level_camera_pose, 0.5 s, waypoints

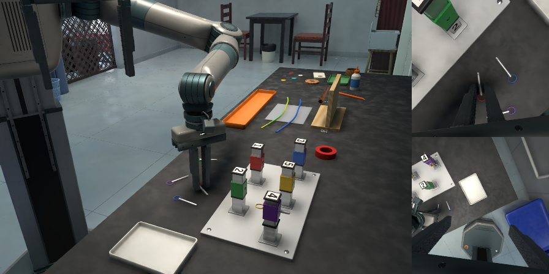R -204 141 583, 0 100 0, -87 0 -49, 128. L -29 485 772, 0 100 0, -89 0 -45, 17. Camera 505, -1 41 91, 100 3 0
R449535396500600500413500451128 L493621443500600500411500455017

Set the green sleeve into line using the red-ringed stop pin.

L493623443500600500411500455017
